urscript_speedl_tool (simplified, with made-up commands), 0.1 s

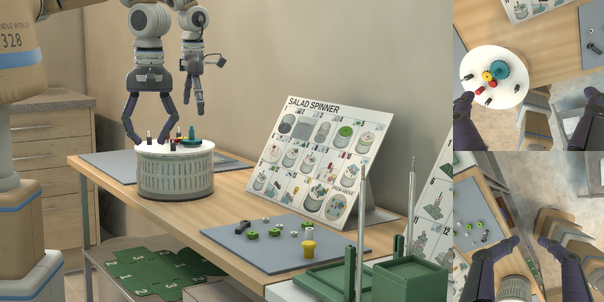R -159 249 1321, -3 100 0, -99 -3 -11, 30, tips 0 -23 146, 0 23 147. L -89 249 1715, -1 100 1, 25 2 -97, 126, tips 0 95 132, 0 -95 133. Base. Camera 500, 0 21 98, 100 1 0

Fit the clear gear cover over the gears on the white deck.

right: speedl(in_tool([0.005, 0.001, 0.001, 0.00, 0.00, 0.00]), a=5)
right: rq_move(195)
right: set_thumb([0.000, 0.000, 0.000])
right: set_index([0.000, 0.000, 0.000])
left: speedl(in_tool([0.037, -0.077, 0.017, 0.03, 0.08, -0.05]), a=5)
left: rq_move(0)
left: set_thumb([0.000, 0.000, 0.000])
left: set_index([0.000, 0.000, 0.000])
set_base([0.000, 0.000, 0.00])
